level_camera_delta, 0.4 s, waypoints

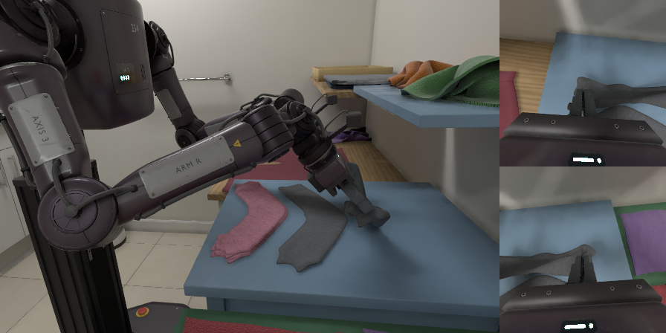R 208 265 516, 66 74 -10, -14 0 -99, 4. L 235 265 765, 66 74 -10, -14 0 -99, 3. Base. Camera 510, -1 33 94, 100 4 0

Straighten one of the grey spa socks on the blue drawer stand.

R423514510501500504499 L423514511501500503501 B500500500
